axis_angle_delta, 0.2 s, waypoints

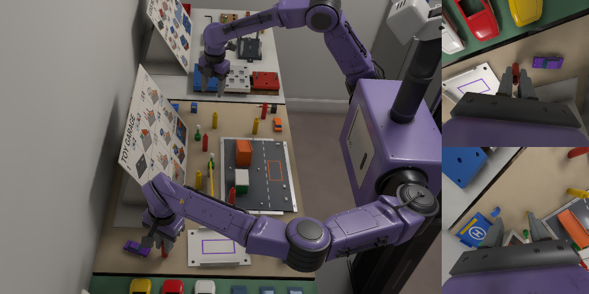R 540 -339 123, 0 0 -100, -88 48 0, 52. L 647 241 53, 0 0 -100, 88 -48 0, 17. Base. Camera 549 908 1058, -3 -72 -69, -100 -1 6

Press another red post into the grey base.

right position: -0.1 0.0 0.0
left position: -2.6 -1.7 2.2; rotation: 0.00 0.01 1.00 1.0; gripper: 0.0
base: 0.0 0.0 0.0
